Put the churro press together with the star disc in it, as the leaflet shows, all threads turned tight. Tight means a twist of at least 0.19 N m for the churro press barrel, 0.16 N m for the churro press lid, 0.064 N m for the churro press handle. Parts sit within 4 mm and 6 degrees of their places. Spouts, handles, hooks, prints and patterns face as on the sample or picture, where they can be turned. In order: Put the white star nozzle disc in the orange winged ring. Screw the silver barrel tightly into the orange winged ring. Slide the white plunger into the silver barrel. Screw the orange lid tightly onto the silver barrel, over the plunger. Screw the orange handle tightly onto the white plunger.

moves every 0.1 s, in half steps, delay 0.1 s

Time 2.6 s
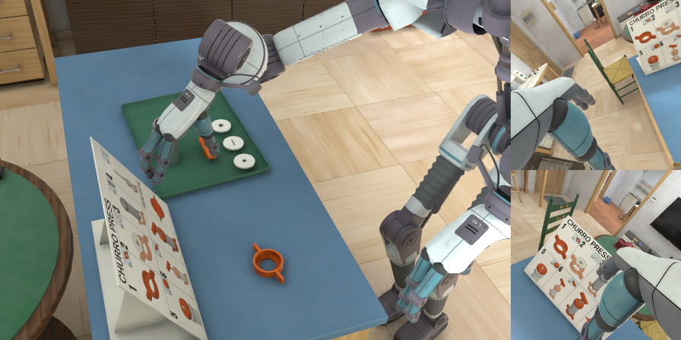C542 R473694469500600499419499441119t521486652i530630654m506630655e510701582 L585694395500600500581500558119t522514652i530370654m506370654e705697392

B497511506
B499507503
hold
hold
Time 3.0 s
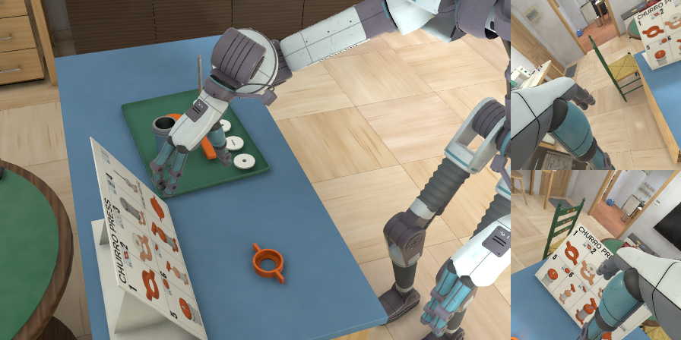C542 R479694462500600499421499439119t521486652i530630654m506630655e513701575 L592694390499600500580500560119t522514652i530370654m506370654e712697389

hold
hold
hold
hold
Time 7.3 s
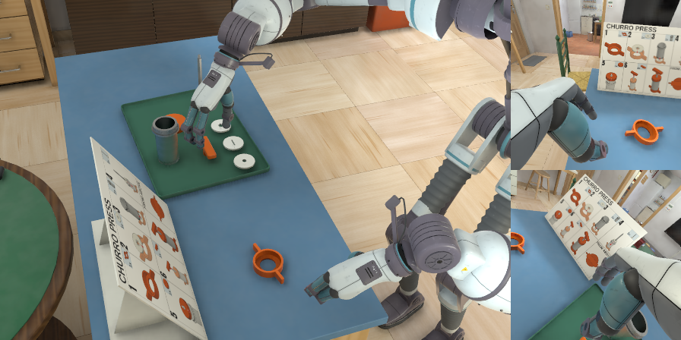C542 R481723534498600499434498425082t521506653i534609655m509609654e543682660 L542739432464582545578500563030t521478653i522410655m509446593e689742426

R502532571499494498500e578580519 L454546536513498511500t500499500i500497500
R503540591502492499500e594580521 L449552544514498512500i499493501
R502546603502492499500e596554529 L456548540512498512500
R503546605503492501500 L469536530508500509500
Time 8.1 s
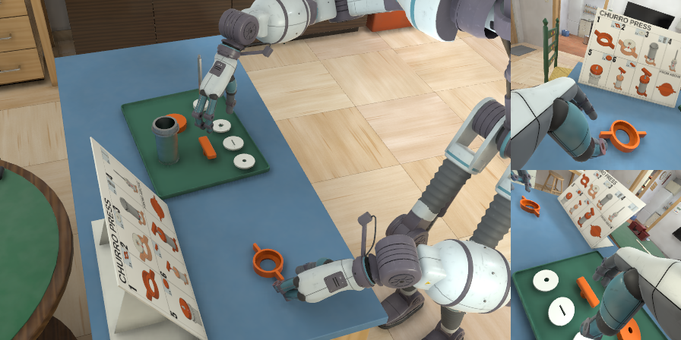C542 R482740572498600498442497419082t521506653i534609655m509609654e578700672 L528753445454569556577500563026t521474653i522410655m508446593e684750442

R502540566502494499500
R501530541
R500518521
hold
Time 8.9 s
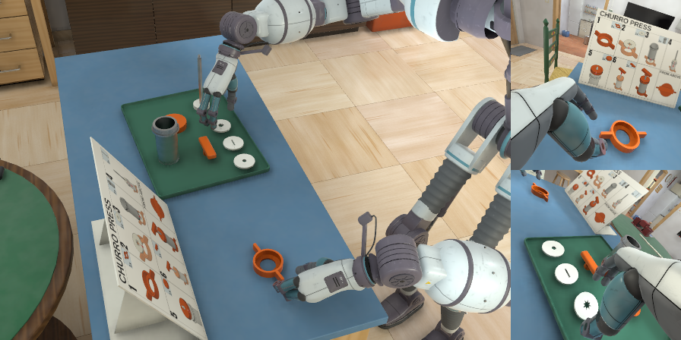C542 R482750587499600498446498416082t521506653i534609655m509609654e588702674 L528753445454569556577500563026t521474653i522410655m508446593e684750442

R499538498i500496500m500495500
R500532500t500504500i500496500
R500524500t500504500m500498500
R500514500t500499500i500501500m501500500 L500500500
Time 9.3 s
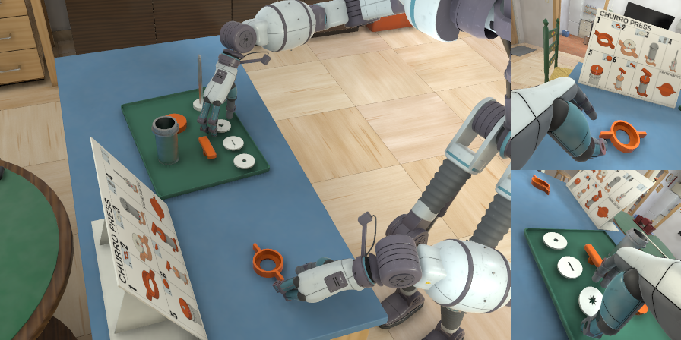C542 R482757587498600498446498416073t521510653i534604655m509603655e589704673 L528753445454569556577500563026t521474653i522410655m508446593e684750442

Rt500503500i500499500m500497500
Rt500506500i500497500m500496500
Rt500509499i500495499m500495499
Rt500506500i500496500
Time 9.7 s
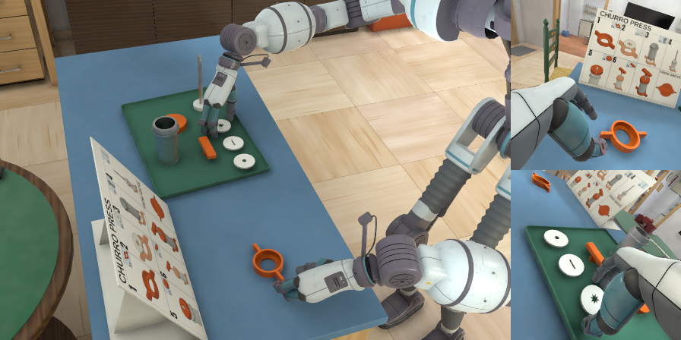C542 R482758587498600499446498416069t521512653i534602655m509601655e589705673 L528753445454569556577500563026t521474653i522410655m508446593e684750442

Rt500509500i500496500m500496500
Rt500509500i500495500m500495500
Rt500510500m500495500
Rt501510499i500496500m500496500
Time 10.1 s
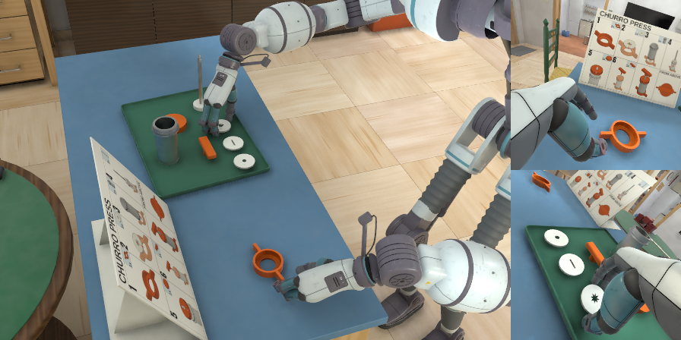C542 R482758588498600499446498416059t521516653i534597655m509596654e589705673 L528753445454569556577500563026t521474653i522410655m508446593e684750442

Rt501510499i500496500m500496500
Rt501510499i500496500m500496500
Rt500510499i499495500m500495499
Rm500495499
Rt500511499m500495499
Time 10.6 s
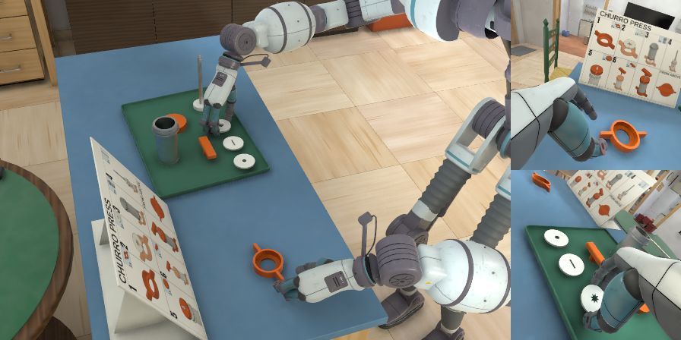C542 R482758588498600499446498416052t521520653i534593655m509592654e589705673 L528753445454569556577500563026t521474653i522410655m508446593e684750442

Ri500496499
R499500498
R500484493
R503464485498504501500
R511450459500506500500
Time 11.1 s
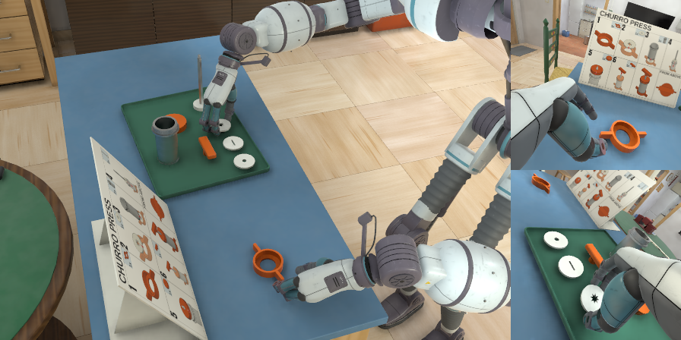C542 R482756587498600498445498416051t521520653i534593654m509592654e588705673 L528753445454569556577500563026t521474653i522410655m508446593e684750442

R521450430500508500500
R527460408500510500500
R528472398500510500500
R528482393500508500500e454520469
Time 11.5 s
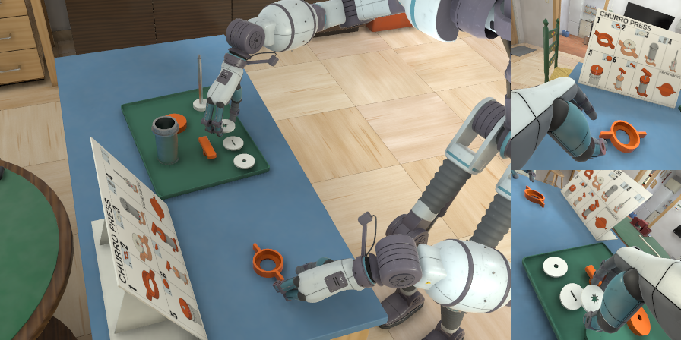C542 R487747571498600499440498420051t521520653i534593654m509592654e584704672 L528753445454569556577500563026t521474653i522410655m508446593e684750442

R530488392498508501500
R531492391498508501500
R531494391498508501500
R531498391500508500500
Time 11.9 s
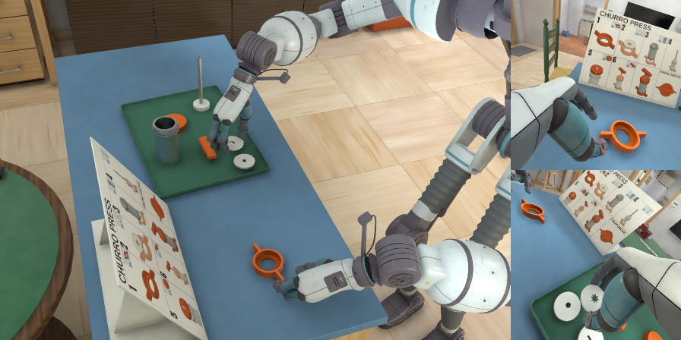C542 R493745548498600499435498424051t521520653i534593654m509592654e573709664 L528753445454569556577500563026t521474653i522410655m508446593e684750442

R531500391499508498500e456558421
R531502391497508499500
R533504390498508501500
R531502391500508500500
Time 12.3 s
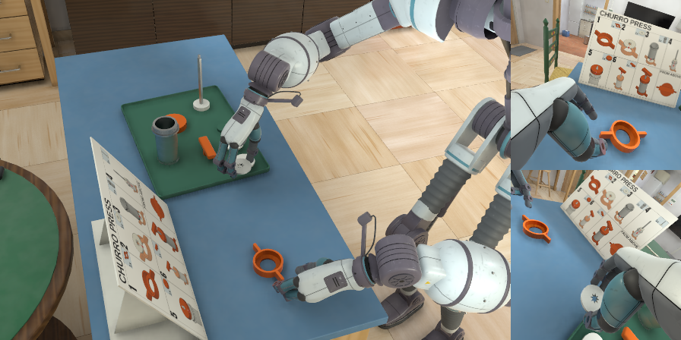C542 R499745525498600499430498428051t521520653i534593654m509592654e563720648 L528753445454570556577500563026t521474653i522410655m508446593e684751442

R531504391500508500500
R531506391500508500500
R531506391500508500500
R531506391498508501500
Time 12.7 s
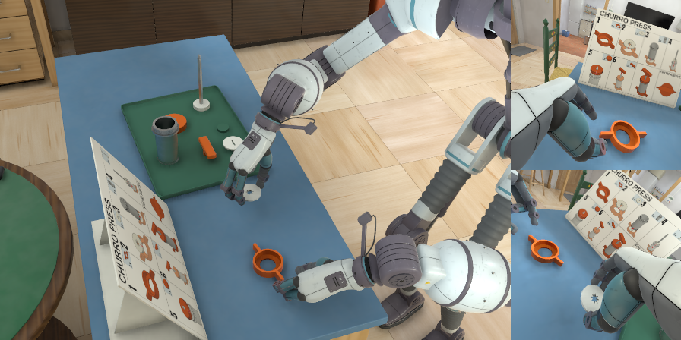C542 R506746501499600499426499433051t521520653i534593654m509592654e557733625 L528753445454570556577500563026t521474653i522410655m508446593e684751442

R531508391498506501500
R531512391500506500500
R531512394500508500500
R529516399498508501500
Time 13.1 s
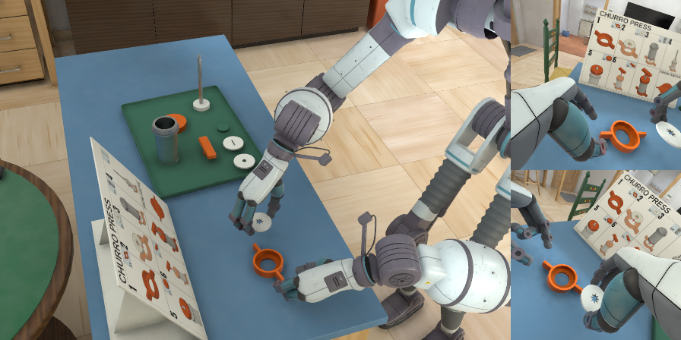C542 R512748478499600499422499437051t521520653i534593654m509592654e556741600 L528753445454569556577500563026t521474653i522410655m508446593e684751442

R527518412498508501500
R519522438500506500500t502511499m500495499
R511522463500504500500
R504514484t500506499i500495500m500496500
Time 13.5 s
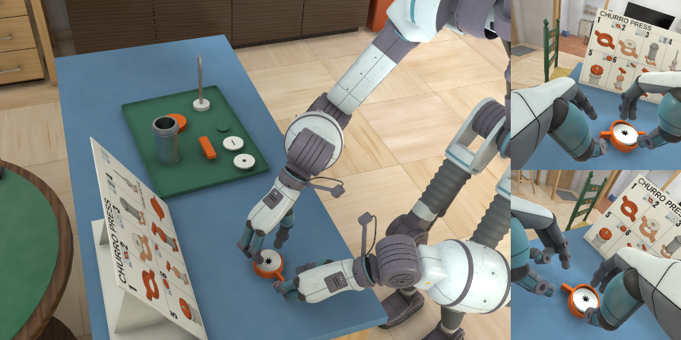C542 R516752462499600500419499441038t522530653i534589654m509587654e559746581 L528753445454569556577500563026t521474653i522410655m508446593e684751442

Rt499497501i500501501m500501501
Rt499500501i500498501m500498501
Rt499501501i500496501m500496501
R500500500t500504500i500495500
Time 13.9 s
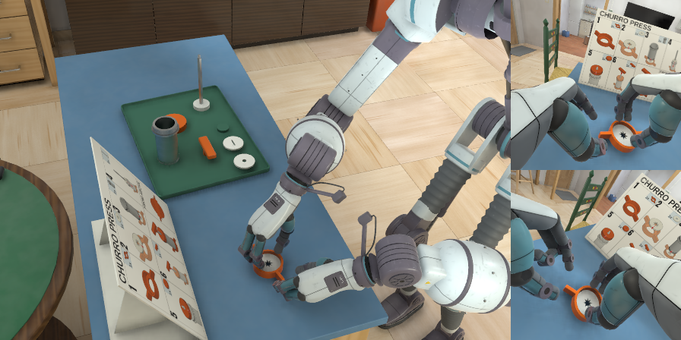C542 R517753460499600499419498442036t522530653i534588655m509586654e560746579 L528753445454569556577500563026t521474653i522410655m508446593e684751442

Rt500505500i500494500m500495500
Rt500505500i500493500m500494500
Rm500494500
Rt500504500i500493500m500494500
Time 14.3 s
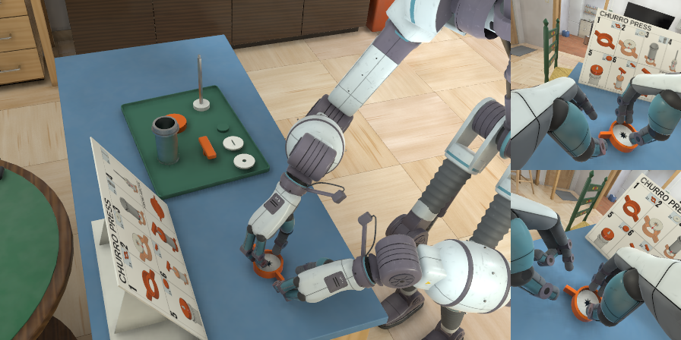C542 R517753460499600499419498442022t522536653i534579655m509578655e560746579 L528753445454569556577500563026t521474653i522410655m508446593e684751442

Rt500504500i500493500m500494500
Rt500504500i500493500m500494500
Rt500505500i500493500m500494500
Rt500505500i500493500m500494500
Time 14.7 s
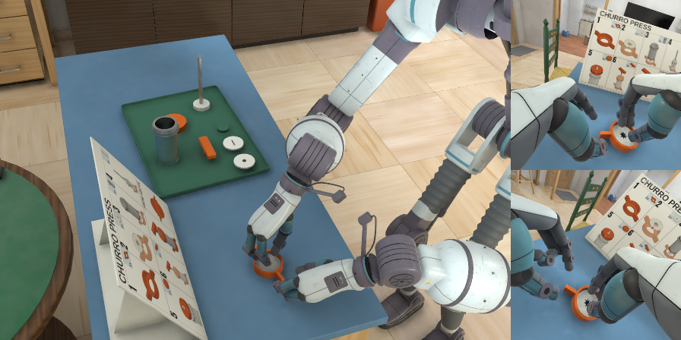C542 R517753460499600499419498442010t522540653i534571655m509571655e560746579 L528753445454569556577500563026t521474653i522410655m508446593e684751442

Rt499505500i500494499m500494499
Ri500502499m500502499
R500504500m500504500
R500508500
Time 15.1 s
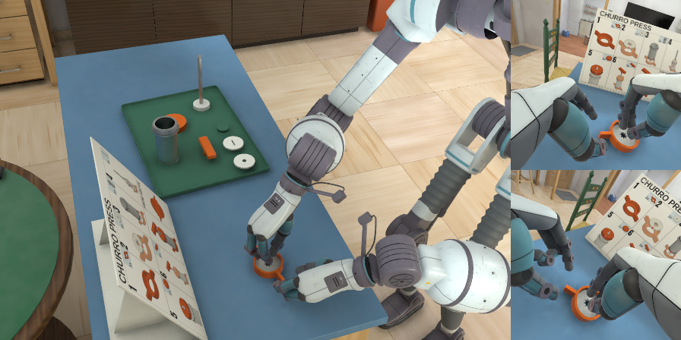C542 R517753460499600499419498442001t521546653i534567654m509567654e560746579 L528753445454569556577500563026t521474653i522410655m508446593e684751442

R500512500
R500512500
R500514500
R501514502
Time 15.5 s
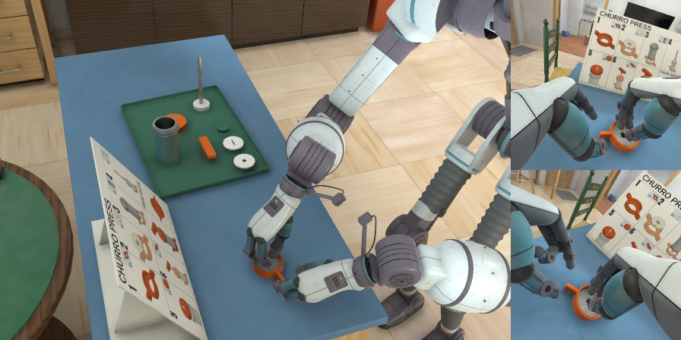C542 R517755460499600499419498442004t521546653i534570654m509570655e560747580 L528753445454569556577500563026t521474653i522410655m508446593e684751442

R501510502
hold
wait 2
R500502500
hold
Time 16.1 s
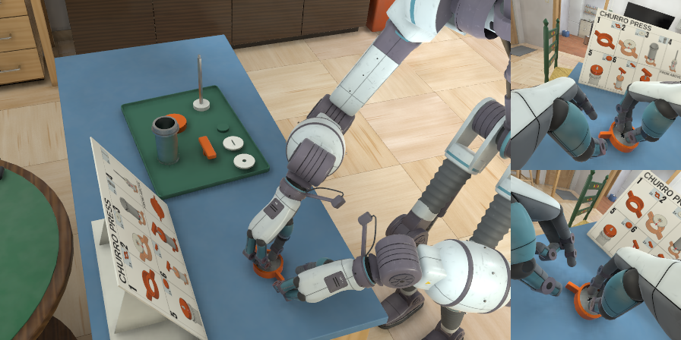C542 R517757461499600499419498442004t521546653i534570654m509570655e561747581 L528753445454569556577500563026t521474653i522410655m508446593e684751442

R500504500
R500504500500502500500
R500504500500508500500
R500504500500516500500
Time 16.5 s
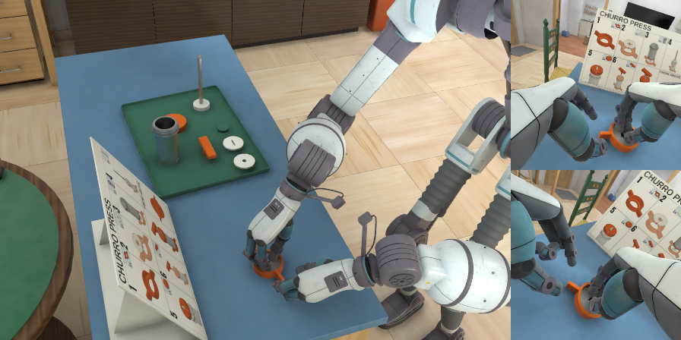C542 R517757461499600499418498443004t521546653i534570654m509570655e561747581 L528753445454569556577500563026t521474653i522410655m508446593e684751442

R501504497500524500500t501500500
R501504497500528500500
R502502499501528502500t501499500
R500502500501522502500
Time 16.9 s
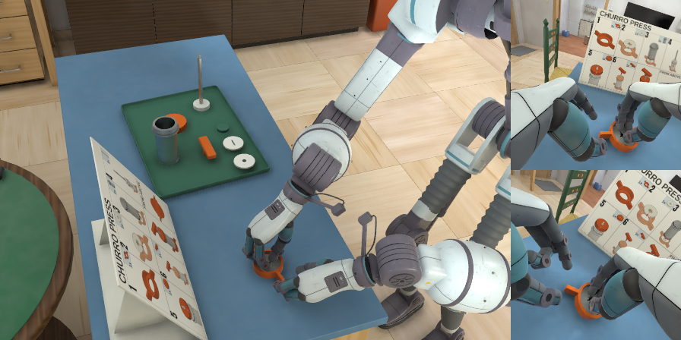C542 R517757461499600499409499458003t521546653i534570654m509570655e565749576 L528753445454569556577500563026t521474653i522410655m508446593e684751442

R500502500501512502500
Rt501499500
hold
R499502498500500500500
R499502498500502500500t501499501
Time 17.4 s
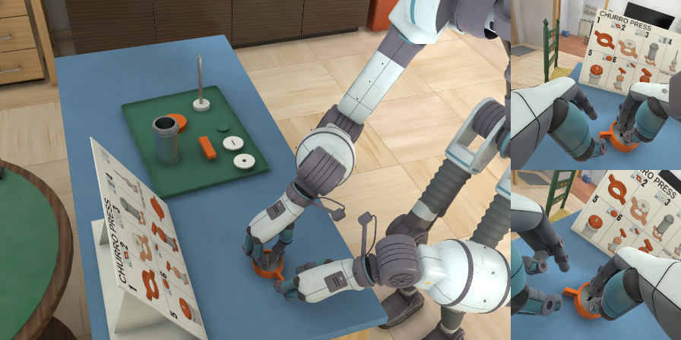C542 R517757461499600500407499465003t521546653i534570654m509570655e567750573 L528753445454569556577500563026t521474653i522410655m508446593e684751442

R501502497500508500500t501499501
R502502499500514500500
R500504500500520500500
R500504500498522501500
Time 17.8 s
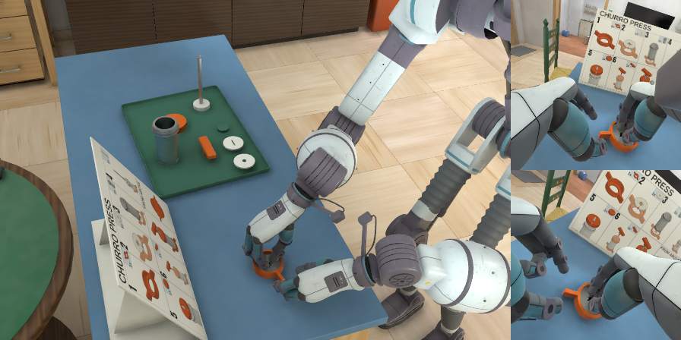C542 R517757461499600499405499470003t521546653i534570654m509570655e569751571 L528753445454569556577500563026t521474653i522410655m508446593e684751442

R502504499500518500500
R500500500501512502500
R499484498501506502500t501498500
R501466497
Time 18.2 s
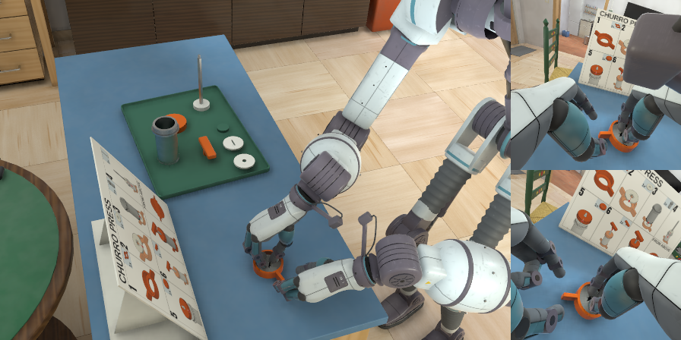C542 R517757461499600499402499482003t522546653i534570654m509570655e571752567 L528753445454569556577500563026t521474653i522410655m508446593e684751442

R499458498t499500500e484490484
R500464500e483492487
R500478500e490494492
R500492500e497498495
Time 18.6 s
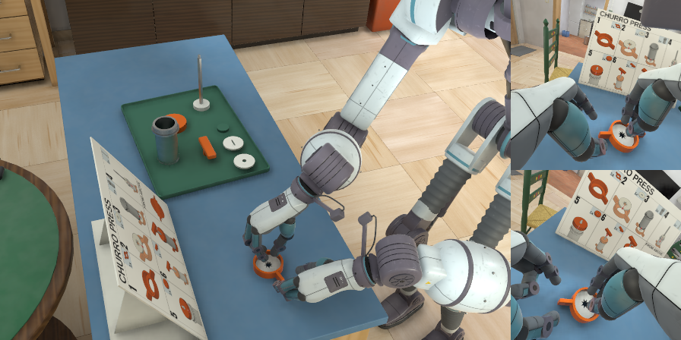C542 R517750461498600499402498483005t521545654i534570654m509570655e569750564 L528753445454569556577500563026t521474653i522410655m508446593e684751442

Re499500498
hold
R498498501t500499500i500501500m500502500
R488488512500492500500t500496500i500505500m500505500
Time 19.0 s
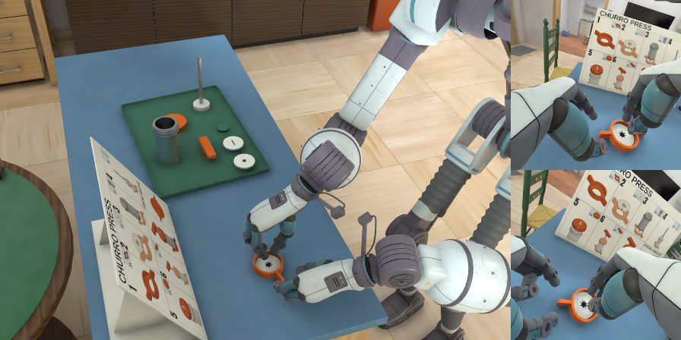C542 R517749461498600499402498483004t521545654i534570654m509570655e568750564 L528753445454569556577500563026t521474653i522410655m508446593e684751442

R476478526500480500500t500492500i500508500m500508500
R459462545499466498500t500490500i500511500m500510500
R449452560499456498500t500489500i500511500m500511500e441472581
R438446569499448498500t500488500i500511500m500511500e433462595
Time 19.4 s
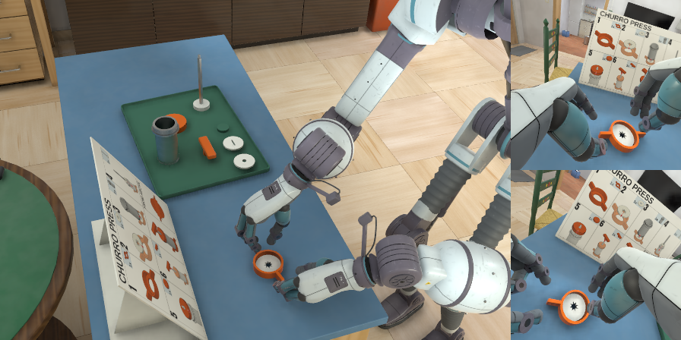C542 R512744465499600499405498469019t521538654i534578654m509578655e563749571 L528753445454569556577500563026t521474653i522410655m508446593e684751442

R436444572499444498500t500488500i500511500m500511500e435454599
R436442577499444498500t500488500i500511500m500511500e438448599
R438444580499444498500t500489500i500511500m500511500
R437450583499444498500t500489500i500511500m500511500
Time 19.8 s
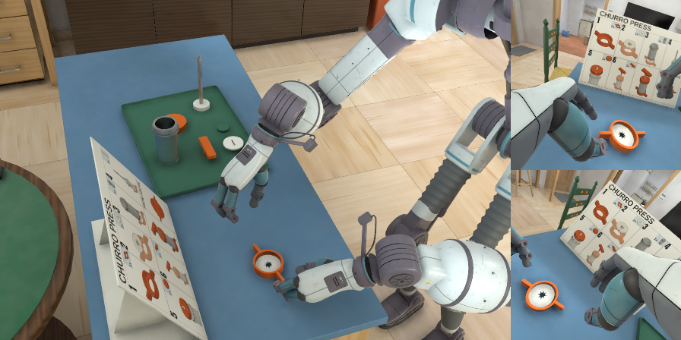C542 R500733480499600499424498435047t521524654i534592654m509592655e550739591 L528753445454569556577500563026t521474653i522410655m508446593e684751442

R438452585499444498500t500489500i500511500m500511500
R438458588498444497500t500488500i500511500m500511500
R439462589498444497500t500488500i500511500m500511500e469442574
R438470592499444498500t501489500i500510500m500510500e474446562
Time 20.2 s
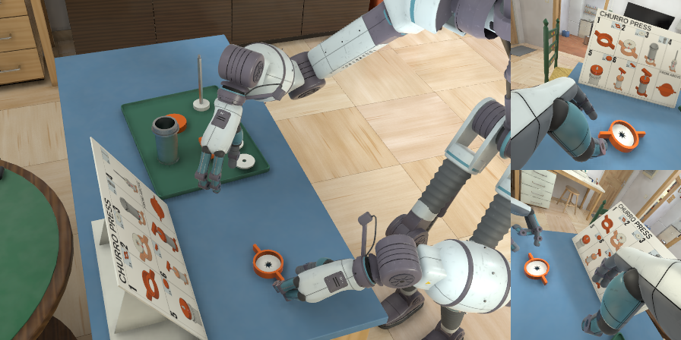C542 R487723498499600499457499410075t521511654i534606655m509606655e540726610 L528753445454569556577500563026t521474653i522410655m508446593e684751442

R435478591499444498500e473448548
R432484593499444498500e472450535
R431488592499444498500
R431494592501444497500
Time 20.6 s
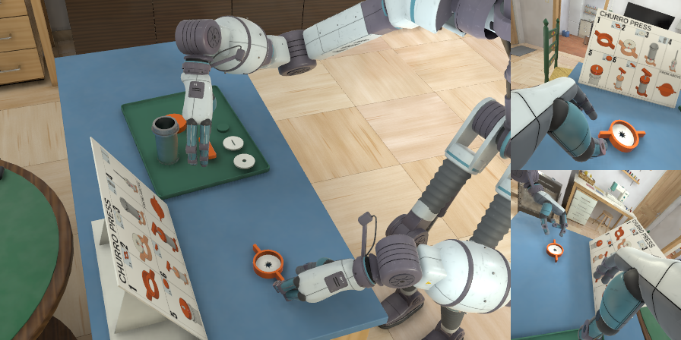C542 R474718517500600498497498400095t522500654i534616655m509616655e535715621 L528753445454569556577500563026t521474653i522410655m508446593e684751442

R431500592502446499500
R430502590502444499500e457438506
R432506589502442499500e451414515
R436510584502444499500e450402518
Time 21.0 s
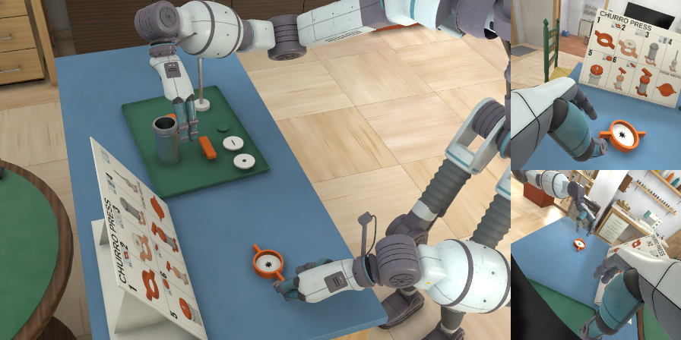C542 R460717536501600497537497407096t522499654i534616655m509616655e527704624 L528753445454569556577500563026t521474653i522410655m508446593e684751442

R444514575502450499500e457408509
R461522553502460499500e468436498
R477522532501472502500e479460496
R491516512503484501500e494484497
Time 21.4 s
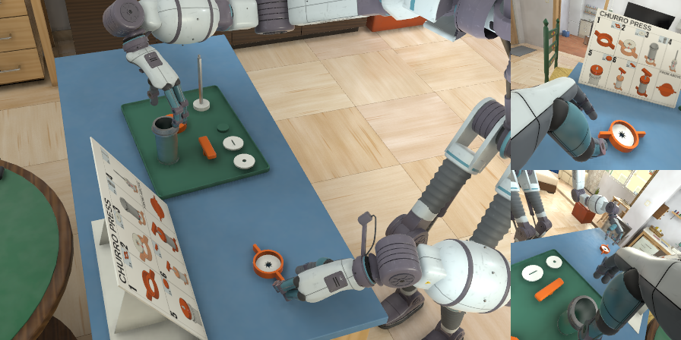C542 R449720552502600498568497427096t522499654i534616655m509616655e518686625 L528753445454569556577500563026t521474653i522410655m508446593e684751442

R498504504
hold
hold
R499516498t500501500i500496500m500497500 L494508506t500497500i500503500
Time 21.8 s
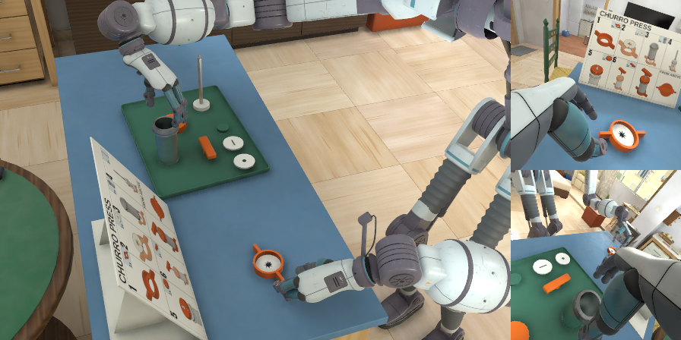C542 R448722553502600499573498432096t522499654i534616655m509616655e517684625 L528753445454569556577500563026t521474653i522410655m508446593e684751442

R496534498t500503500 L487516513500498500500t500493500i500507500
R495550496i500497500m500497500 L482524517t500490500i501510500
R495556496499500503500t499503500 L481524518t500497500i500505500
R500560496t499501500i500498500m500498500 L484522516t500495499i501506499m500500499
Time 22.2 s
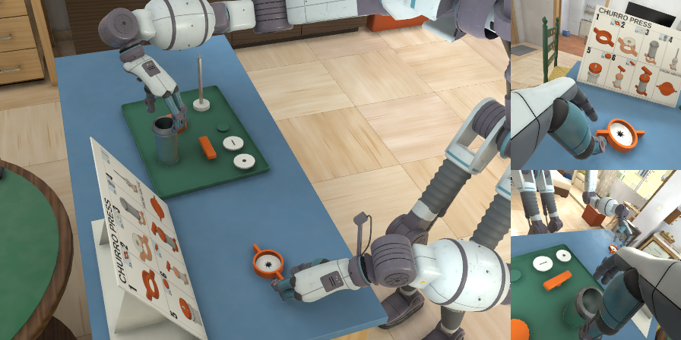C542 R447729553502600499573498432090t522502654i534612655m509613655e517686624 L526756447454569555577500564017t521468653i523416655m508446593e682752444

R502556499t500506500i500496500m500496499 L489516513t500501500i500501500m500500501
R502544499t500500499i500501500m500500499 Lt500498500i501504500
R500532500t500500499i500502500m500501500 L498502501t500498501m500500501
R500518500 L500500500i500503500
